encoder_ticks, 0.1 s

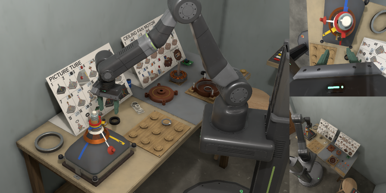R joints -22 38 84 0 58 -59, 554 129 215, -1 0 -100, 99 -16 -1, 57. Torso joints 493. Base. Camera 152 1361 1198, 16 -80 -58, -98 -20 0
1800,2486,2998,2052,2712,1377,57,493,0,0,2048

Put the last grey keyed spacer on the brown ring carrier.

1840,2476,3093,2045,2630,1313,57,493,0,0,2048
